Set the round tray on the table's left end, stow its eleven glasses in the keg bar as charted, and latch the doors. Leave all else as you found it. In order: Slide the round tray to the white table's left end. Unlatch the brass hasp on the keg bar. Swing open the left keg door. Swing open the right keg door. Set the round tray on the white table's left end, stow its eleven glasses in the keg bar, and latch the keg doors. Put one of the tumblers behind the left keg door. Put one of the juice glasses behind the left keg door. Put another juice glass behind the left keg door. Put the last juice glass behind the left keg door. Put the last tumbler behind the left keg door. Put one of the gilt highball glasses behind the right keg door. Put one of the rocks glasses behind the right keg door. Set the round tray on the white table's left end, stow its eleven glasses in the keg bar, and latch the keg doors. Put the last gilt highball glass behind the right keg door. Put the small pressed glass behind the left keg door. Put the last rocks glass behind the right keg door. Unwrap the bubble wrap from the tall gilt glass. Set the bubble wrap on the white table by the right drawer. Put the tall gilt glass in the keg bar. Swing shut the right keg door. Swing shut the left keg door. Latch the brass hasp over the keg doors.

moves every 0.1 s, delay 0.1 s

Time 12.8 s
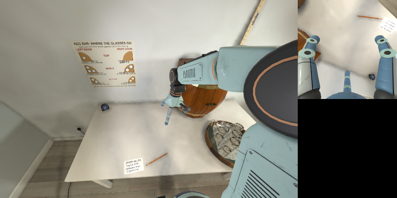C542 R534617348500600500400500495142t500418647i571541647m429541647e547514273 E497543

R538522485497495501500
R545526481497494501500
R545525480497495501500
R543524480497495501500
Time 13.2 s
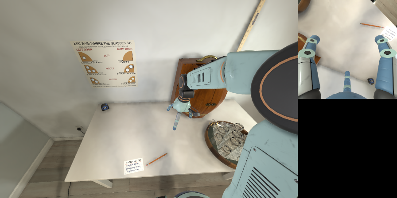C543 R549626342499600496401498488142t500418647i571541647m429541647e552514273 E497543

R543525480498495501500
R544526480498495501500
R544525479498495501500
R543525479499494500500
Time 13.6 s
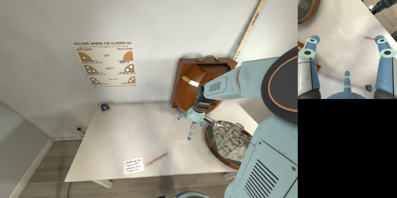C542 R568637333496600493402495481142t500418647i571541647m429541647e558516276 E497543

R543525478499494500500
R543524478499495500500
R543524478500495500500
R543525477500495500500
